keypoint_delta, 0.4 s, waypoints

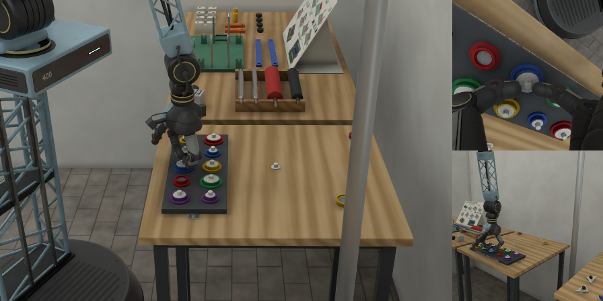R -117 891 1546, -3 100 5, -49 -6 87, 15, tips 0 -21 158, 30 116 164, 0 17 161, -30 116 164. Camera 934, 0 49 87, 100 0 0

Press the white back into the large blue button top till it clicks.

R509497485502501496499501504t500499500i500509493m500504500r500508494
